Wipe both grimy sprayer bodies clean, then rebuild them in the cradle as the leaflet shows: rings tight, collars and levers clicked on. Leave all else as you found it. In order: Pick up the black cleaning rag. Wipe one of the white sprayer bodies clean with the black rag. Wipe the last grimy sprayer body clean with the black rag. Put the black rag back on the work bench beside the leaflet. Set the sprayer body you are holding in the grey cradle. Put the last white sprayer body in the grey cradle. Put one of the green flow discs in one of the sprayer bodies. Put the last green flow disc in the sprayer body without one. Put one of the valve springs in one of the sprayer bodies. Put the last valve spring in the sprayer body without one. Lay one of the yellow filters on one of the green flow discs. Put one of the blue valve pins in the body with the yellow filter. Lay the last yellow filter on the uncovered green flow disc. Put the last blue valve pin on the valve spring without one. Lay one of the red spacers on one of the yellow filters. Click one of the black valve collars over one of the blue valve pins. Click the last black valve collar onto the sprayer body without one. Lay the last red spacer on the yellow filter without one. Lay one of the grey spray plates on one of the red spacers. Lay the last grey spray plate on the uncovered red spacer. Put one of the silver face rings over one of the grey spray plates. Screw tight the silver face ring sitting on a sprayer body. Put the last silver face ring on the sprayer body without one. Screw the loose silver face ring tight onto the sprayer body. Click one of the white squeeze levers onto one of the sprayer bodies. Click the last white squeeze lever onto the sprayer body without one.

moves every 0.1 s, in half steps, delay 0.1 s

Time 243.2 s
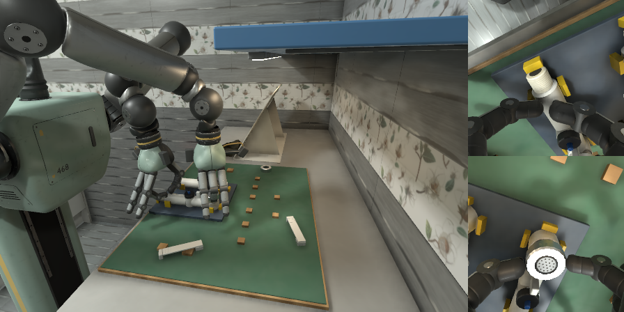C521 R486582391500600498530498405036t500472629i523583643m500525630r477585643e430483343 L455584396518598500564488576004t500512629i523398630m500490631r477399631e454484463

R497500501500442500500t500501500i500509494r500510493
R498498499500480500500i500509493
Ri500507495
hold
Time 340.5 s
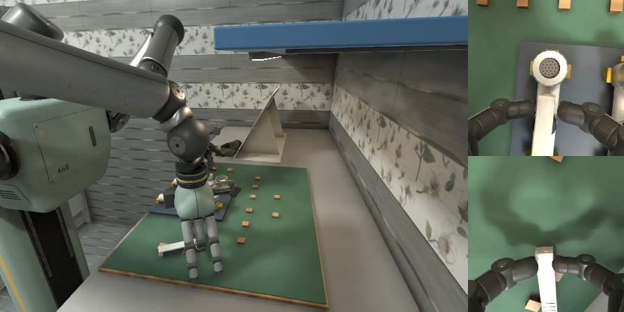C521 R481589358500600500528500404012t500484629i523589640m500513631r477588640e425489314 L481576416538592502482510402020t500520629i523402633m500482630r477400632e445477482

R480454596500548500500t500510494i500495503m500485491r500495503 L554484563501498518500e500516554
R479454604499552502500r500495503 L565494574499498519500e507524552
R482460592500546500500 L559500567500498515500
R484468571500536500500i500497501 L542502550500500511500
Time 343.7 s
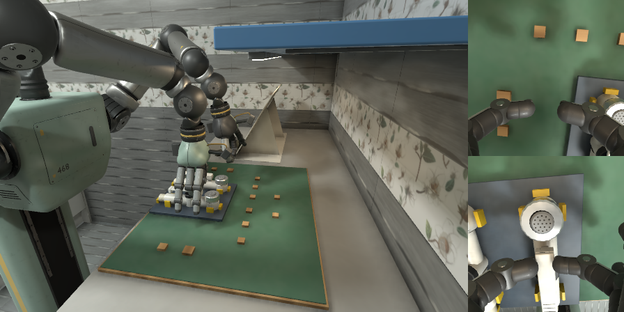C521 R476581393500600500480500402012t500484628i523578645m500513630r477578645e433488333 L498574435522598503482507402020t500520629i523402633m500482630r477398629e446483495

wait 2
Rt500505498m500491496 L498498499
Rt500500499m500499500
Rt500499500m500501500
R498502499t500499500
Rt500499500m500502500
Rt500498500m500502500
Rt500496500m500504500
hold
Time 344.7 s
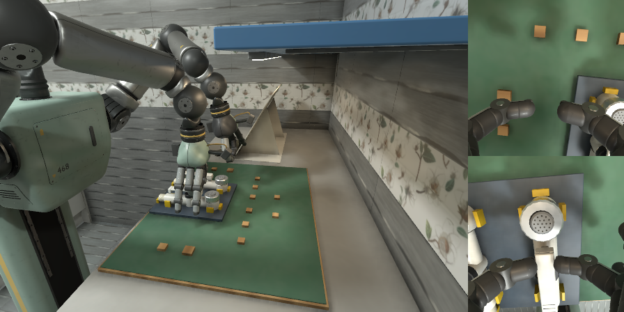C521 R476581393500600500480500402016t500482628i523578645m500515630r477578645e433488333 L498574435522598503482507402020t500520629i523402633m500482630r477398629e446483495

Rt500498500i500507496r500507496
Ri500514492r500514492
Rt500501501i500519489r500516491
Ri500516490r500516490
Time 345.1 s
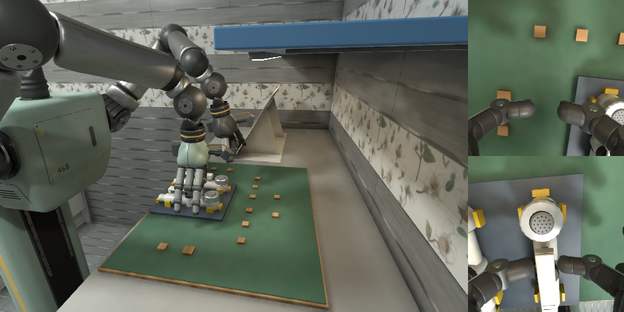C521 R476581393500600500480500402021t500480628i523587640m500518630r477587641e433488333 L498574435522598503482507402020t500520629i523402633m500482630r477398629e446483495

Ri500511492r500512491
Ri500506495
Rr500504496
Ri500502498
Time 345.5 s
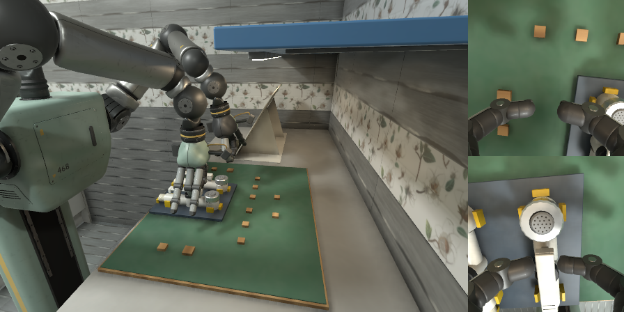C521 R476581393500600500480500402020t500480629i523601631m500518630r477599633e433488333 L498574435522598503482507402020t500520629i523402633m500482630r477398629e446483495

hold
R496498498
Ri500502498
Ri500503497
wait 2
R498480495t500496500m500504501 L496490526t500504500m500496500
R498464484499500497500t500492500m500507501 L494480556t500507500m500493500
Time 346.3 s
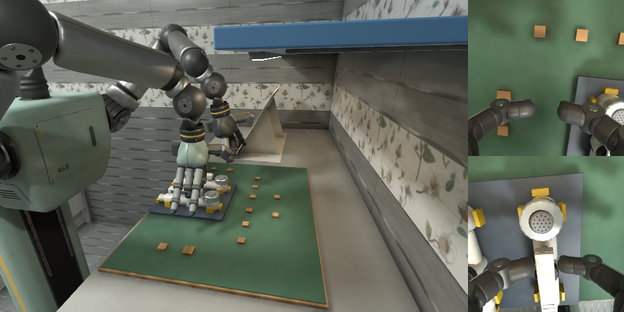C521 R476581393500600500480500402020t500480629i523600631m500518630r477598633e432487333 L498574435522598503482507402020t500520629i523402633m500482630r477398629e445483497

R496462451497500492500t500489500m500510501e466474473 L494472578t500510501m500490500
R494468413494500489500t500488501m500511500 L494468588t500512501m500489501e471522570
R496472393493500486500t500488505m500512505 L494474573t500512505m500488505e480524559
R499474387491500485500t500488509m500512509 L496482552t500513510m500488510
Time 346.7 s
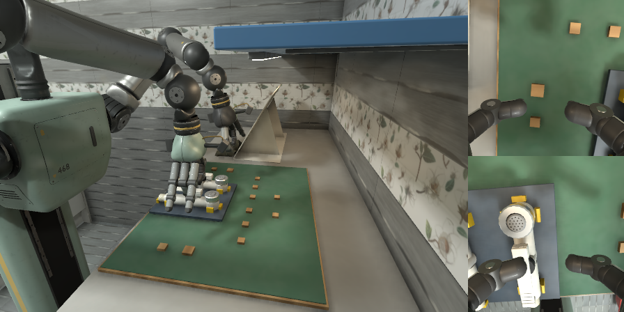C521 R476573380507600497480499402042t500470630i523600631m500529631r477598633e422482322 L497568453522598502482506402041t500530629i523402633m500471631r477398629e438486512

R498476389490500487500t500489512m500512513 L496490524t500513513m500488513
R497478397492500488500t500492510 L498496506m500492510
R496480414494500489500t500496506 Lt500505506
R497484438494500493500
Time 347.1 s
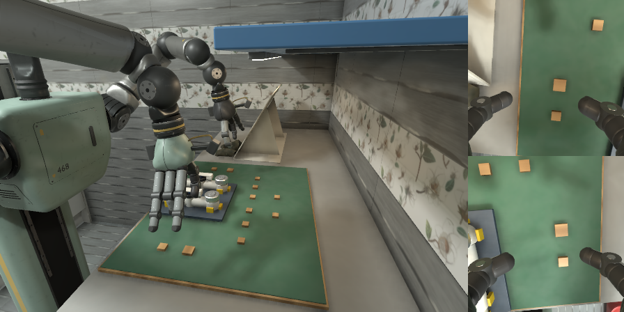C521 R476568356517598491480495402069t500457642i523600631m500543644r477598633e411481308 L497566458522598502482506402069t500544642i523402633m500457644r477398629e437487514

R497492466
hold
hold
R499498502t500499500
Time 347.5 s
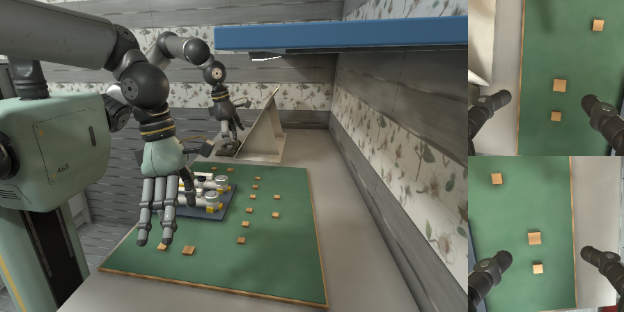C521 R476566350518598489480493402070t500456644i523600631m500543645r477598633e410481306 L497566458522598502482506402070t500545644i523402633m500457645r477398629e437487514

R498498499501500498500t500499500
hold
hold
hold
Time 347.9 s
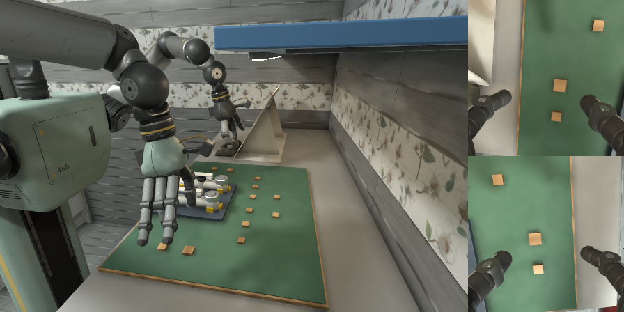C521 R476566350519598490480494402070t500455644i523600631m500543645r477598633e409481306 L497566458522598502482507402070t500545644i523402633m500457645r477398629e437487514

hold
hold
hold
hold
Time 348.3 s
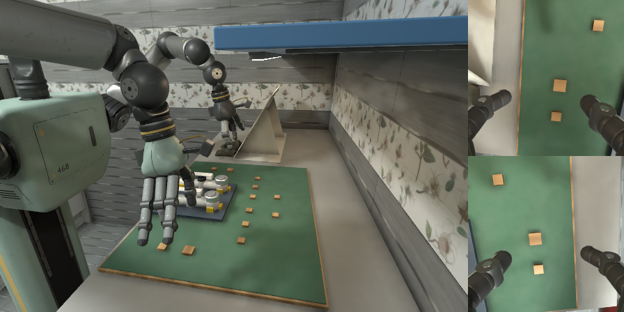C521 R476566350519598490480494402070t500455644i523600631m500543645r477598633e409481306 L497566458522598502482507402070t500545644i523402633m500457645r477398629e437487514

hold
hold
hold
hold
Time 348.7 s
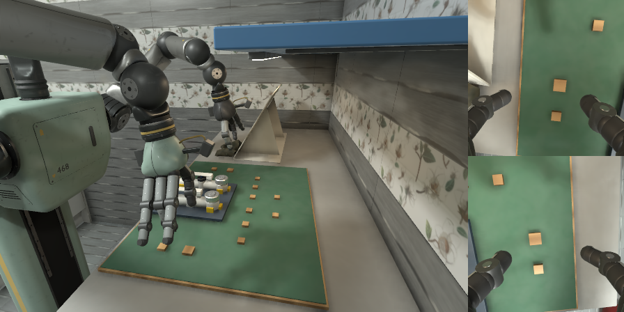C521 R476566350519598490480494402070t500455644i523600631m500543645r477598633e409481306 L497566458522598502482507402070t500545644i523402633m500457645r477398629e437487514

done
